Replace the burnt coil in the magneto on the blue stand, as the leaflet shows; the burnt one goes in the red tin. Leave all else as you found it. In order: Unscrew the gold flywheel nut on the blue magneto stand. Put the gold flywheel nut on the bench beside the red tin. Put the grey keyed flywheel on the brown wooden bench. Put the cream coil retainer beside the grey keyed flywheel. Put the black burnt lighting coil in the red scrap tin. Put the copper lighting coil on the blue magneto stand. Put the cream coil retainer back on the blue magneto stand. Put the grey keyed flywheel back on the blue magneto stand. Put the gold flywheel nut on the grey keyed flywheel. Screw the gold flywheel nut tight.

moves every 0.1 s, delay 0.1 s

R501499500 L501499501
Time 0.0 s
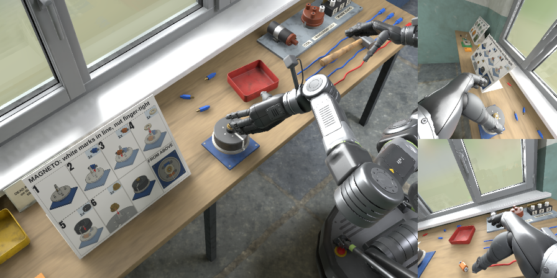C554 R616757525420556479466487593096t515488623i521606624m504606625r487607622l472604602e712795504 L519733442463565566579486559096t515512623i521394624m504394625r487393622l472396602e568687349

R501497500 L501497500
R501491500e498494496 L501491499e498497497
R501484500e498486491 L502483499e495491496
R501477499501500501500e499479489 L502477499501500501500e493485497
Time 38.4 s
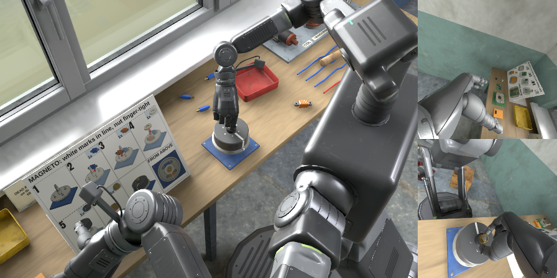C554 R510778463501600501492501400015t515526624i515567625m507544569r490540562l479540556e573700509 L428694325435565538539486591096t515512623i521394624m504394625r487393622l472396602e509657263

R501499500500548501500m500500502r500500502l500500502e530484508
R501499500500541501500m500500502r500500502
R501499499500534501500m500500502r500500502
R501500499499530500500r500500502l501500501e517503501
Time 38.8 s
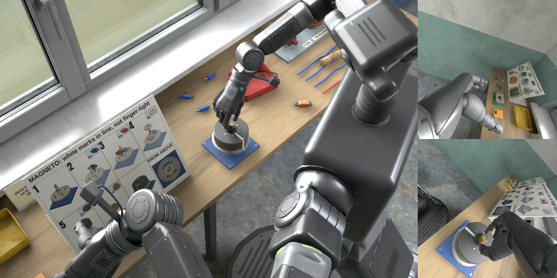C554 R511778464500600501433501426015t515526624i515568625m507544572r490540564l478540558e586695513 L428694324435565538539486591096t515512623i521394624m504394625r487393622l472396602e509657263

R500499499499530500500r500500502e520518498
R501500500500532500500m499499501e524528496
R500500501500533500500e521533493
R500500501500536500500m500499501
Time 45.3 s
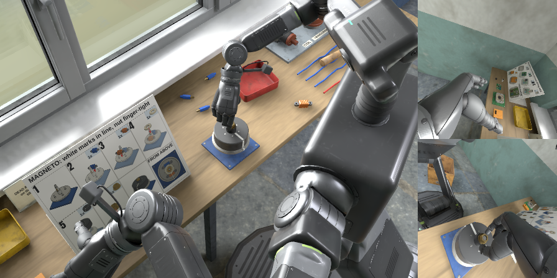C554 R510778463501600501466501406015t515526624i515568625m506544572r490540564l479538558e579699511 L428694324435565538539486591096t515512623i521394624m504394625r487393622l472396602e509657263

R501499500500536501500m500500502l500500501
R501500499500530501500m500500502
R501499499500529500500l500501501e515504501
R501499499499530500500e520518498
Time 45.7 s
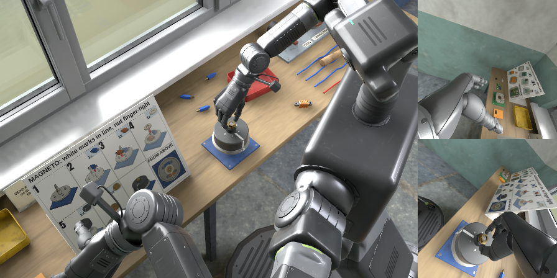C554 R510778463500600501423501436015t515526624i515568625m506543574r490540565l479538559e588695513 L428694324435565538539486591096t515512623i521394624m504394625r487393622l472396602e509657263

R501500500499532500500e522528495
R500499501500533501500e520533492
R500500502501538500500e513536490
R500500502501545500500
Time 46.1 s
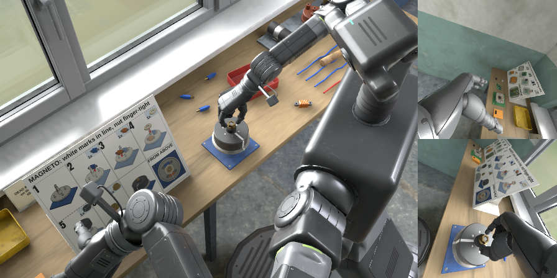C554 R511777463501600500403500478015t515526624i515568625m506543574r490540566l479539559e596705511 L428694324435565538539486591096t515512623i521394624m504394625r487393622l472396602e509657263

R499500501501550500500
R499499500501552501500
R499500500500553500500e468537480
R500500500500553500500e459533478
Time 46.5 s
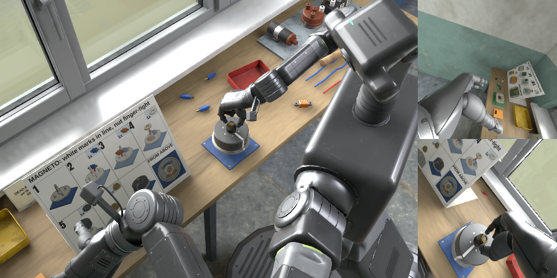C554 R511777463500600499413500549015t515526624i515568625m506543574r490540566l479539559e593720505 L428694324435565538539486591096t515512623i521394624m504394625r487393622l472396602e509657263

R500500500501540499500
R500500500501519499500
hold
hold
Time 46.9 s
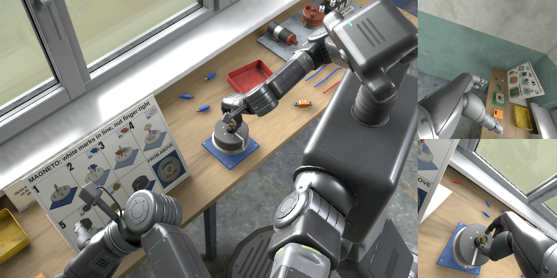C554 R511777463499600499444500583015t515526624i515568625m506543574r490540566l479539559e582731499 L427694324435565538539486591096t515512623i521394624m504394625r487393622l472396602e509657263

hold
Rt500501500
R500500501500499499500t500505500i500495500
hold
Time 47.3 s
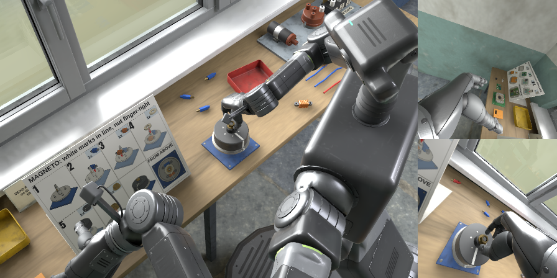C554 R511777463500600500444500583014t515526624i515568625m506543574r490540566l479539559e581731498 L428694324435565538539486591096t515512623i521394624m504394625r487393622l472396602e509657263

R500500501500499500500t500505500i500495500
R500500501500498500500t500504500i500495500
R500500501500497500500t501500500i500495500
R500500501500493500500t500501500i500498500
